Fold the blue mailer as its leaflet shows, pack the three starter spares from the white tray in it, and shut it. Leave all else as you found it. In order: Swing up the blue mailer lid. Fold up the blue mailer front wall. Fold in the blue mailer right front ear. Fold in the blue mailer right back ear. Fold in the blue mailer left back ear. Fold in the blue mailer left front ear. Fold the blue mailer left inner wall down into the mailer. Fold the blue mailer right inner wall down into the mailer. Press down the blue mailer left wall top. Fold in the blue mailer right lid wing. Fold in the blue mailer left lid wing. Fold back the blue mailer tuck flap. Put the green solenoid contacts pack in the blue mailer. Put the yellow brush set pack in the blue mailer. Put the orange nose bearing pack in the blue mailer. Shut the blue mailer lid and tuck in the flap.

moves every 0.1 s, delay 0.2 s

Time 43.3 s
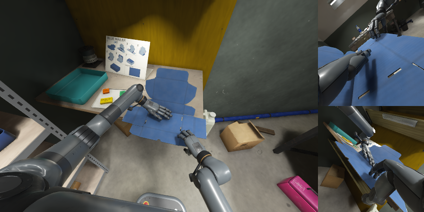C548 R531654314480586547468449580060t517509623i527585625m506585624r484585621e563618186 L497660361519598495405519524028t558397574i533358596m506347602r478356597e434602292 E508548

R464500517503503501500e455501512 L500515499i500501501m500502502
R478501511e476500508 L500513499i500501502m500504504
R494501504e494501503 Li500503505m500505506
R501500501e501501500 L500509499m500505506r500504505
Re501500500 Li499504505m500507509
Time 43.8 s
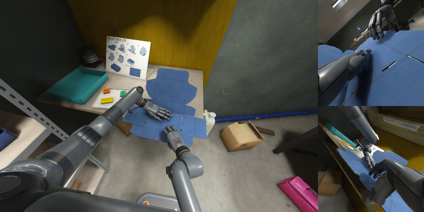C548 R515654321481583552472445578060t517509623i527585625m506585624r484585621e545620191 L497663362523597495406523523032t558397574i534355593m506343595r478353593e436603293 E508548

Li500503504m500508509r501505506
R501499501t500503500i500497500m500497500r500497500e502501500 Lm500508510
R502489502499500500500t500506500i500495500m500495500r500495500e508502501 L499510500501500507500m500507509r501506506
R503477503498500500500e514504504 L499511500501500509500i500504504r501506507
R503472506497500499500t500501500i500499500m500499500r500495500e517507510 L499512499m500509510r501507508
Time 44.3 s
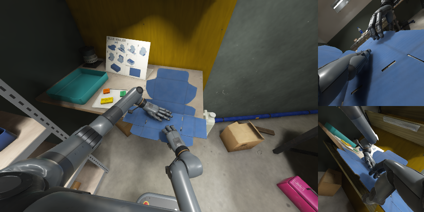C548 R515653321481583552472445579058t517509623i527584625m506584624r484584621e547620192 L497663362523597495406524523032t558397574i534354593m506343596r478353594e435603293 E508548

R502472511496500498500t500508500i500498500m500499500r500496500e520510519 Lr501506507
R502474519494500498500t500518498i499493499m500497499e524513532 L499513499500500508500i499506507m500510512r501507508
R503479525492500498500t501530495i499487498m500494498e527514544 L499514499m500511512r501507508
R503486530490500497500t501531495i499487498m500494499e529512555 Lm500513514
R503492533489500496500t499497501i500504501m500500501r500501500e530508561 Li499507508r501507508
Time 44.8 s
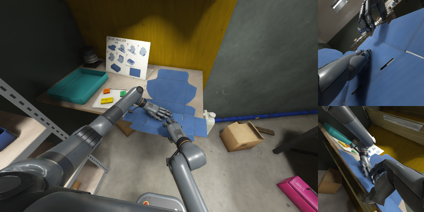C548 R516639328484589543470454584042t518518623i526574624m506578624r485578621e558625206 L497663362523597496406523523032t558397574i534354592m506343596r478355595e435603294 E508548

R504498535489499496500t498489502e530501561 Li499507508r501507508
R505505534489499496500t497483501e529495558 Li499507508m500512513
R507512532490500496500t497490500e523491550 Li499507508m500512513
R507515529492500497500e511492537 Li499508508m500513513r501507507
R505511519495500498500t497499500e503496520 Li499508509m500514514
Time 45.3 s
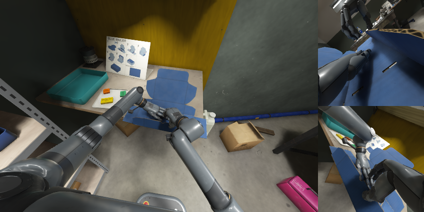C548 R518639343491596525468473591051t518511624i526578625m506578624r485578621e573625236 L498663362523597497406523524030t558397574i533356595m506345598r478355597e435603293 E508548

Rt496503500 Lm500514514
Rt496505500 Li499508509m500514514r501507507
Rt496507500 Lm500514514
R503503502t496509500 Lm500514515
R503496493498497499500t496510499 Lm500515515r501506506
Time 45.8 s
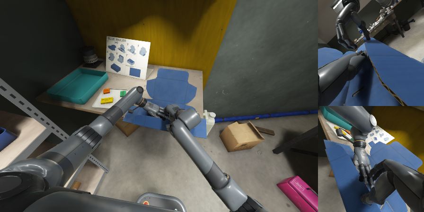C548 R518640347492598521468478592054t518508624i526578625m506578625r485578621e573624242 L498662362523597497406523524029t558397574i533357596m506346600r478356598e435603294 E508548

R503489482495494498500t497510499
R507484478494494498500t498507499 Lm500514514
R511482479494495497500t499505500 Lm500514514
R514486480494496497500
R516493480495497498500t500501500 Li499507507
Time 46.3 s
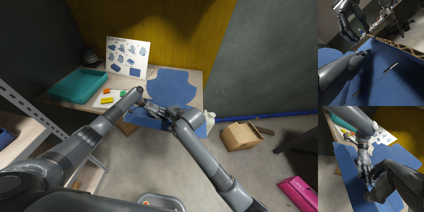C548 R520634338494599514461485591044t515517623i526578625m506578625r485578621e578623240 L498662362524597496406524524028t558397574i533358597m506346601r478357598e435603294 E508548

R518502479497498499500t502497500 Lr501505506
R520509477498498499500t502496500
R520512477 Lr501505505
R520512478498499500500t501498500 Lr501505505
R520512478497499500500 Lm500514513
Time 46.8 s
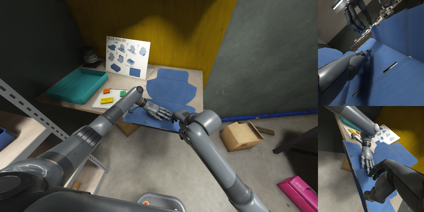C548 R530633325496600508457491590045t516517623i526578625m506578625r485578621e585623228 L498662362524597496406524524029t558397574i533358597m506346600r478356598e435603293 E508548

R519511479498498499500 Lr501504505
R511507488 Lm500515514
Lm500516515r501504504
R500501502 Lr500503504
Li499506507m500516515
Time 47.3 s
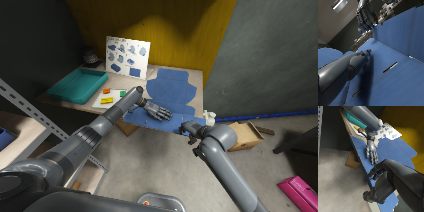C548 R538638314497600506455493589046t517515623i526578625m506578625r485578621e590620216 L498662362524597496406524524028t558397574i533358597m506346600r478356598e435603294 E508548

R501503504 Lm500517515
R503510510499498500500 Lr501507507
R504516516499495500500 Li499505506r501508507
R504516517500491500500 Lr500504503
R503514514500488500500 Li499506506m500517516
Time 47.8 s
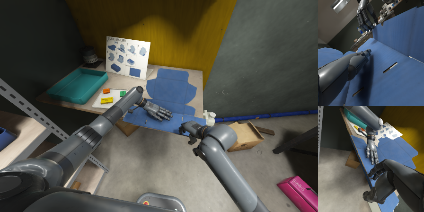C548 R539641317497600505452494587046t517515623i526578625m506578625r485578621e591620219 L498662362524597496406524524028t558397574i533358597m506347601r478357598e435603294 E508548

R501510510500486500500 Lm500518516r500503502
R500506508500485500500 Li499506506r500504503
R500501509500484500500 Li499505505m500518516r501504504
R501496510500483501500 Li499506505
R501493512500482501500 Lm500518517r500503503
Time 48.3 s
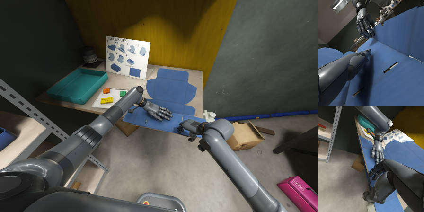C548 R539645322496600505432494573047t517515623i526578625m506578625r485578621e598616227 L498662362524597496406524524028t558397574i533357597m506347600r478357597e435603294 E508548

R501494513499482500500 Lr500503504
R500495514499483500500
R498496514500483500500 Li499505505
R497497514500482500500
R494497515500482500500t500501501 Lm500519518r500503504
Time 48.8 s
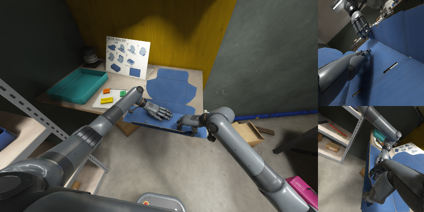C548 R539641328494600503410493544047t517514623i526578625m506578625r485578621e603610241 L498662362524597496406524524028t558397574i533358596m506346600r478356597e435603293 E508548

R488495515499485500500 Lm500520518
R481493513499489500500 Lr500502503
R475493509 Lm500519517
R473495505500501500500t499503500 Lm500520517r500502502
R472500500500506500500t499503499 Li499504506m500520518
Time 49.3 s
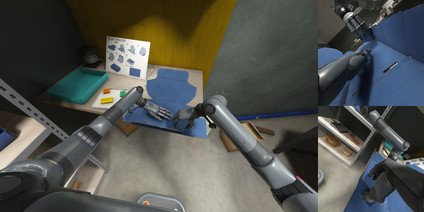C548 R533638333493600501403493521048t517513624i526578625m506578625r485578621e599607255 L498662362524597496406524524028t558397574i533358596m506346600r478356597e435603293 E508548

R472506497500510500500t499504499 Lm500521518
R476511494500513500500e486515488 Li499506507
R481512493500515501500t501503499 Li499505506
R489508496500510501500 Li499506506r500503503
Li499505505m500521518
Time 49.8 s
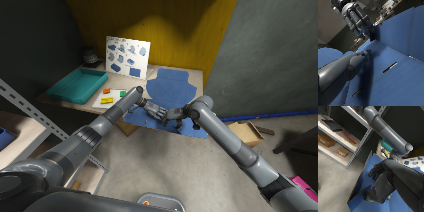C548 R517641331494600502409493540045t516516623i526578625m506578625r485578621e593613252 L498662362524597496406524524028t558397574i533357597m506347601r478356597e435603293 E508548

Rt501500500
Rt501499501 Li499505505m500521518
Rt501499501 Lr500502502
hold
R501502503t501499500 Lm500521519
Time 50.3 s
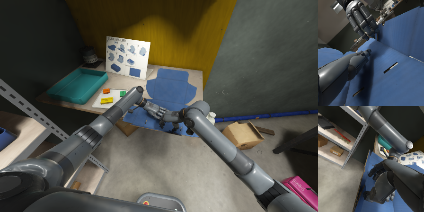C548 R516641330494600503410493542045t516517623i526578625m506578625r485578621e592614251 L498662362524597496406524524028t558397574i533358597m506347601r478356598e435603293 E508548

R501503504t501498500
Rt501498500
Lm500522519
Lm500521519
Li499504505r500501502
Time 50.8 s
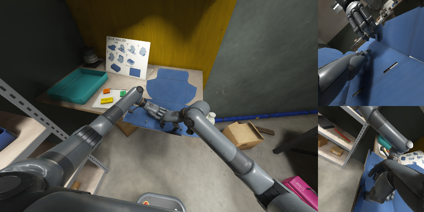C548 R517642331494600503410493542046t517515624i526578625m506578625r485578621e592614251 L498662362524597496406524524028t558397574i533358597m506346601r478356597e435603293 E508548

R504499504t500504500i500496500m500496500r500496500
R516492510t500505500i499495500m500495500r500495500 Lm500522519
R527487513500501500500i499495500m500495500 Li499504504r500501501
R531488507500502500500t500504500i499494500m500495500r500495500 Li499503504m500523519
R529488496499504500500t500504500i499494500m500495500r500495500
R522480484499507500500t500504500i499494500m500495500r500495500 Li499504504m500522518
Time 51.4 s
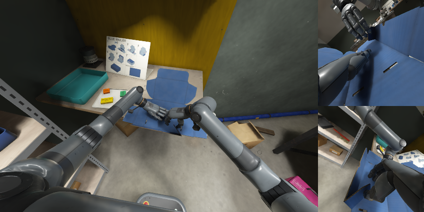C548 R528636333494600503411493544035t517521624i526571625m506572625r485572621e597611251 L498662362524597496406524524029t558397574i533357596m506346600r478355597e435603293 E508548

R519476484500509501500t500504500i499494500m500495500r500495500 Lm500523519
R528486502503509504500t500504500i499494500m500495500r500495500
R538498520505509508500t500504500i499494500m500495500r500495500 Li499505504m500523519r500502501
R542503528506510509500t500505500i499494500m500495500r500495500
R542504529505510509500t500505500i499494500m500495500r500495500 Lm500523520r500502501
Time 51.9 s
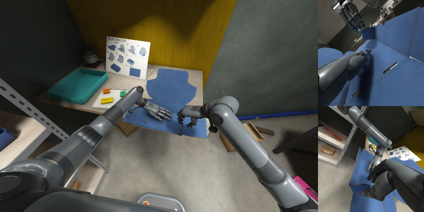C548 R541628332488599509419485556022t517526624i525563625m506565625r486565621e604610240 L498662362523597496406524524028t558397574i533358596m506347601r478356597e435603294 E508548

R538506531502508508500t500505500i499493500m500495500r500495500 Li499506505m500524520
R535509535499507508500t500505500i499493500m500495500r500495500 Li499505505r500500501
R532512539496506508500t500505500i499493499m500495500r500495500 Li499504505
R530514540494506508500t500505500m500495500r500495500
R528514540494506508500t500505500i500498499m500495500r500495500 Lr500502502
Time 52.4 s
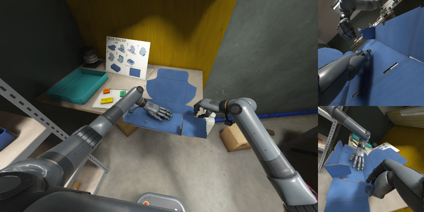C548 R563632351472595512433472569004t517534624i524552625m506557625r487557621e604609243 L498662362524597496406524524028t558397574i533358596m506347600r478356597e435603293 E508548

R526518539495505507500t500505500m500495500r500495500 Li499505506
R519527535499505505500t500505500 Lm500524521
R511531528502505503500t500505500
R504521515t500506498i500496499m500498499 Li499504505r500502502
R501508505501502499500t501515494i499491497m500496498 Lr500502503
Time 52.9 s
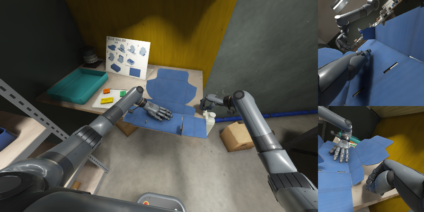C548 R573643367463592511442468575000t517539624i524552625m506551625r487552621e599606258 L498662362524597496406524524028t558397574i533358597m506347601r478356597e435603293 E508548

Rt502521491i499487495m500494497
R500502501500500500500t502513495i499492497m500496498 Li499504504m500524520
Rt501504499i500496499m500499500 Li499503503r500501502
Rt501501499i500499499m500501500 Lr500501501
R497504504500500500500t500501499 Lm500524520r500502502
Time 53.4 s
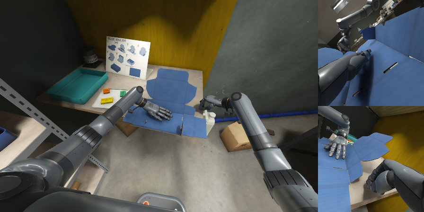C548 R573644368463592513443467575000t516542623i524552625m506550624r487552621e598606259 L498662362524597496406524524028t558397574i533358597m506347601r478356598e435603294 E508548

R486513507502501501500 L496513499r501503503
R477517506503501502500m500499500 L496512499r500501500
R475508495504501502500 Lr500501500
R478494482506500501500 Lm500524519
R482488472507500500500 Lr500501502
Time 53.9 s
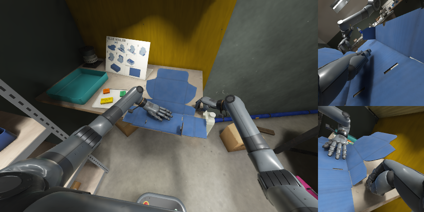C548 R563648367462590518445461574000t516541623i524552624m506550624r487552621e594610256 L498662362523597496406523524028t558397574i533358597m506347601r478357597e435603293 E508548

R483486470507501500500 Lr500502503
R477489474503500500500e496512470 Lr500501502
R470491484497499499500e493507488 L496514500i500502502r501500500
R466490499491498496500i500498500e493500512 L496514500
R464489511487498494500 Li500501501r500499499
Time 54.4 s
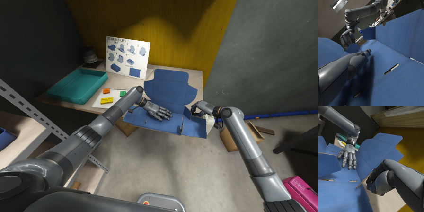C548 R550641354463590522444460572000t516541623i524552624m506550624r487552621e593617241 L498662362523597496406523524027t558397574i533359598m506348602r478357598e435603293 E508548

R463490516487498495500
R465493515490500496500t501503499i500498499 Lm500523519
R469497514494502497500 Li500501501m500523519
R474502514497504498500t501504500i500497499
R482507514499505498500 Li500501501m500523519
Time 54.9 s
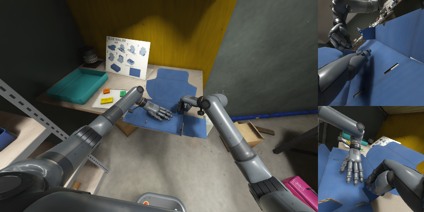C548 R532636361470595505442478578000t516540623i524551624m506550624r487551621e587614257 L498662362523597496406523524028t558397574i533358597m506347601r478356597e435603293 E508548

R489508513500505499500
R495506508
Rt501503499i500498499
Rt500502499 Lr500499499
Lr500501500
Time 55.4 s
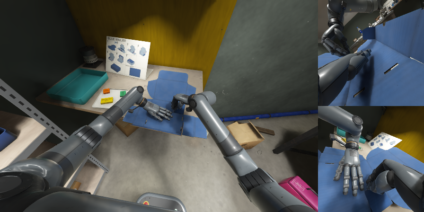C548 R528639364472596507446478581000t516541624i524552625m506550625r487551621e582614260 L498662362522597496406523524028t558397574i533358597m506347601r478355597e435603293 E508548

Lr500501500
R503500500t501501499i500499500m500501500r500502501
R511495493500498500500t500485503i501516504m500512503r498518504
R520493489500496501500t499463503i504540503m500540504r496542504
R527495493500496501500t501452499i504545499m500551500r496543501 Li500501502
R529497498499496501500t501459496i503533497m500540498r496542495
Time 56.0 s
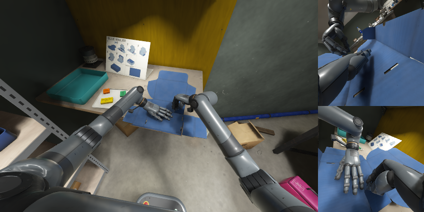C548 R531637362472596507444478580007t516534625i525560627m506557626r486560623e586614257 L498662362523597496406523524028t558397574i533358597m506347601r478356597e435603293 E508548

R528496503498496500500i502521495m500521496
R523493501499497498500i501513496m500510497r499512497 Li500500501m500523520
R511490487502498494500r500502500
R499487473505499492500m500503499
R492486464508499490500 Lr500499500
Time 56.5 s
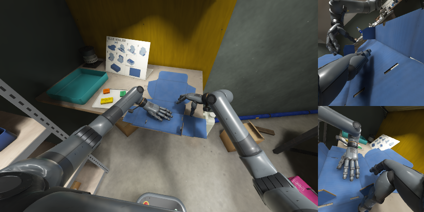C548 R545633359473596505439479576096t517488622i529601625m506605625r482608621e594611254 L498662362523597496406523524029t558397574i533357596m506346601r478356596e435603293 E508548

R492488467507500493500 Li500501502m500523520r500500501
R495493484501502504500 Li500501500
R499497500496505513500 Li500501501r500501501
R500499506494506516500e490508495 Li500500499m500522519
R500499505494506517500 Li500501501
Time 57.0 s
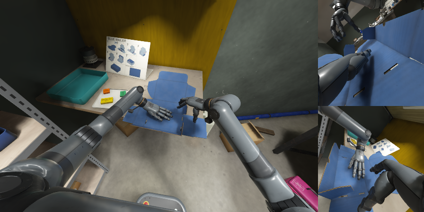C548 R542626345478597513439476576096t517487622i529601625m506607624r482607621e596615243 L498662362522597496405523523029t558397574i533357596m506347601r478356597e435603293 E508548

R500499504494506517500 Lm500524520
R501498504494506517500
R501499505495506516500 Lm500522519
R500500505495506516500 Lm500523519
R500499505494506517500
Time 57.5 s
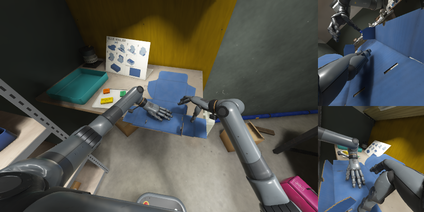C548 R541624346450586508458468585096t517487622i529601625m506607624r482607621e591618240 L498662362522597496406523524028t558397574i533357596m506347601r478356597e435603293 E508548

R500499504494506517500
R500499504494506516500
R500499504495507516500 Lm500524519
R499500504495507516500 Li500501502
R499500504494506517500
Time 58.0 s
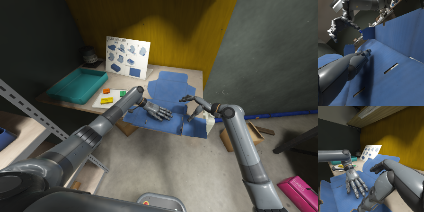C548 R540622348424565508482467593096t517487622i529601625m506607624r482607621e585622236 L498662362522597496406523524028t558397574i533357596m506347601r478356597e435603293 E508548

R499500504494506517500
R500500504495506517500 Lm500524520
R499500503495506516500 Lm500525520
R499500503494506516500e492503492
R498500503494506517500e496502491
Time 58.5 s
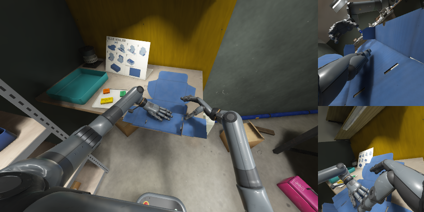C548 R539621349409538513503474597096t517487622i529601625m506607624r482607621e577625232 L498662362522597496406523524028t558397574i533357597m506347601r478356597e435603293 E508548

R499503507494506515500 Li500501501m500525521
R502514516491504511500
R503520521490502507500e504497515 Li500501500
R502514515494501503500e507497510 Li500501499
hold
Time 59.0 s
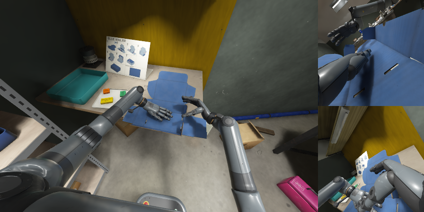C548 R539624354403518517516491598096t517487622i529601625m506607624r482607621e576625234 L498662362522597496406523524029t558397574i533357596m506347601r478356597e435603293 E508548

Li499502501
Li499503502
Li500502502
Li500501501
Rt500499499i501507497m500501500 Li500500501
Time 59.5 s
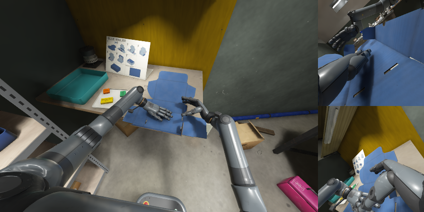C548 R539625355403517517516492598096t517487622i529601625m506607624r482607621e576625234 L498662362522597496406523524028t558397574i533359596m506347601r478356597e435603293 E508548

Rt500492496i502515493m500506497r500503498 Li500501502
Rt500485492i502521488m500511493r499510494
Rt500479487i502522486m500519487r499514491 Li499502503
Rt500483489i502517486m500518487r498520485 Li500501502
Rm500513490
Li499502503
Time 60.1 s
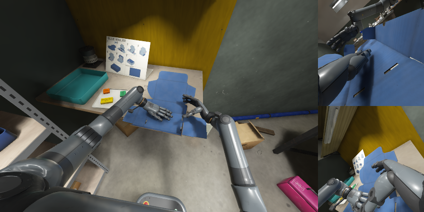C548 R539625355403518517516492598096t518475616i531625611m506625613r481621612e576625234 L498662362523597496406523524028t558397574i533358597m506347601r478356597e435603293 E508548

Ri500502498 Li500501502
Rt500498497m500501499r500501499
Rr500501499 Li500501501
Li499500500
R501503503t500502501i500497503m500497503r500497503 Li500501501
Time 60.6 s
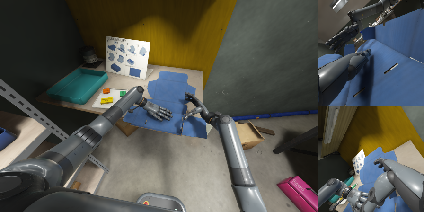C548 R539625355403518517516492598096t517463606i532630606m506631608r480631604e576625234 L498662362523597496406523524028t558397574i533357597m506347601r478356597e435603293 E508548

R502511510497500501500t500506506i499491507m500491507r501491508
R503517515494500501500t500511510i499488510m500488510r501488510
R501513507t500511508i499487509m500488509r501487509
R499506494t500506504i499495504m500495504r501494504
R497501484502500500500t500503501i499495503m500495503r500496503
R496499481504500499500
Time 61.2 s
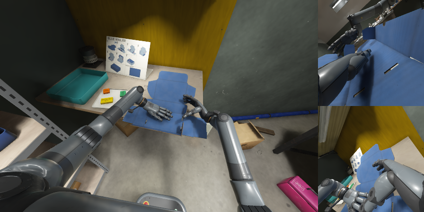C548 R539630357403517516516497599096t517474616i530616617m506618618r481617615e576624236 L498662362523597496406523524028t558397574i533357597m506347601r478356597e435603293 E508548

R495499480r500498501
R494501480500500500500t500503501r500500499 Li500501501
R495504480497500501500t500502501i500499501r500498501 Lm500526521
R495506481495500502500t500507503i500496502m500497501r500499501
R496509483499500501500t499512505i500492503m500495502r500498501
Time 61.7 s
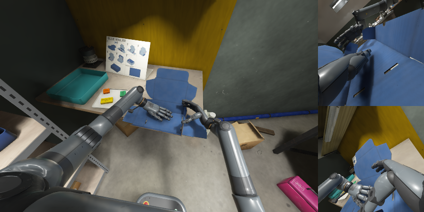C548 R536629345403518517517494598096t517477617i530614619m506615620r481617615e575626224 L498662362523597496406523524028t558397574i533357596m506347601r478356597e435603293 E508548

R496512486505500499500t499513504r500497501
R498513492511499499500t500509503m500498501e500500491
R499513497513499499500t500492496i501507497m500504498r500499501e505499497
R501510500508500499500m500505498e504499499
Rt499489496
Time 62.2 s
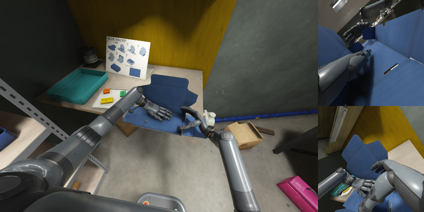C548 R535632338403517519516481597096t517490622i529606622m506611622r481616616e574626217 L498662362522597496405523523028t558397574i533357596m506347601r478356597e435603293 E508548

Rt498493497r500498501
hold
Rr500497501
Rt499503501i500499500m500499500r500498501
Rt499509504i500496502m500497501
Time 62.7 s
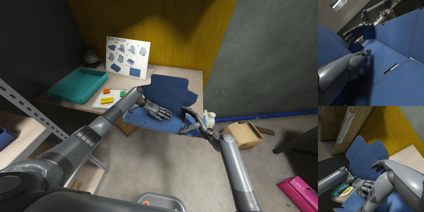C548 R535633338404517520516476596096t517477617i530614618m506615620r481616616e574626217 L498662362523597497405523524028t558397574i533357596m506347601r478356597e435603293 E508548

Rt499515505i500493503m500495501r501494504
R501504504499500502500t499520506i500490504m500494502
R502504505500500502500t499519504i499489504m500493502r501492504
R503504506500500502500t499514503
R503504506500500503500t499513502i499490504m500492504r501493502
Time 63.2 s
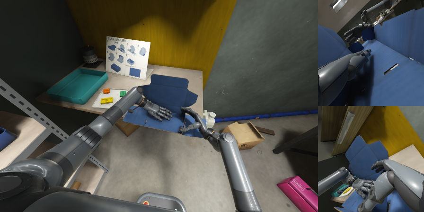C548 R535633338403516520516475596094t518496623i529604622m506609622r481613619e574626218 L498662362523597497405523523028t558397574i533357596m506347601r478356597e435603293 E508548

R502505506500500503500t499511502i500492503m500493503r501491502
R502505506500500503500t500512502i499491503m500491502r501490501e504499505
R502505506500499503500t500511502i500492502m500489501r501491501e508499506
R502505506500499503500t500513500i499489500m500489500r501489500e506499506
R503506507r501490500
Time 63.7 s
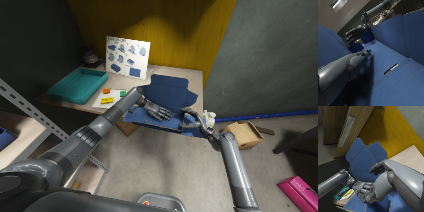C548 R536633340403511520517473595065t518512626i528592627m506597625r482602621e575626221 L498662362522597497405523523028t558397574i533357596m506347601r478356597e435603293 E508548

R503506507500500501500i500494499 Li500501500
R502506506501500501500t499505498i500496499m500496499r501492501
R502506506501500501500t500517493i499483496m500482498r501490501
R501507506501499500500i499483496r501486500 Li499502502
R501507505501500500500t500516494i499483496m500482498r502483500e504499505 Li499501502
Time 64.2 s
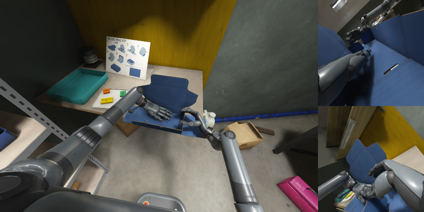C548 R536633342402508520517469594038t518526624i526578626m506585624r484590621e574626224 L498662362522597497405523523028t558397574i533358596m506347601r478356597e435603293 E508548

R501507504500500500500t500509497i499490498m500489499r502481500
Ri499493499m500492499r502483500
Rt500505499i500495499m500494499r501485500
Rt500504500i500496500m500495500r501488499
Rt500505499i500496499m500496500r501490499 Li500501501
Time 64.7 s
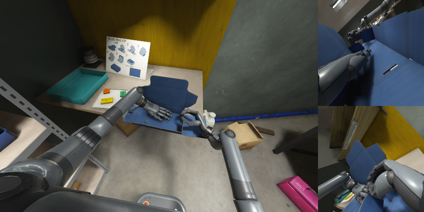C548 R537634343402508520516465592002t518543618i525559621m506564622r485571622e575626225 L498662362523597497405523523028t558397574i533358596m506347601r478356597e435603293 E508548

Rt500505499i500495499m500496500r501490499
R501507503498500501500t500504499i500496499
R501508504500500500500t500495502i500502501m500503501r500497499e501500501
R501509504501500500500t499480505i501513503m500512503r499507499e503500503
R501509504502501500500t499472505i502519503m500515502r499507499e503500504
